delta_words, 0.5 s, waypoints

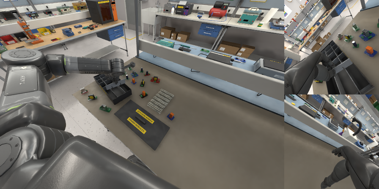R 535 247 107, 0 100 0, 79 0 62, 96, tips 15 -12 123, 21 106 124, 4 106 125, -13 107 122, -28 104 102. L -191 459 502, -9 100 2, 58 7 -81, 0, tips 15 -41 124, 23 -54 126, 7 -54 125, -10 -43 56, -22 -41 51. Base. Head 23 49. Camera 1422, 0 76 65, 100 1 0

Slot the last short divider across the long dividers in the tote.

R right 1 tipaway 0 L left 16 down 4 away 3 ccw 4 tipleft 1 open 1t502484494i499507497m499507497r500500500l501501501 B500500500
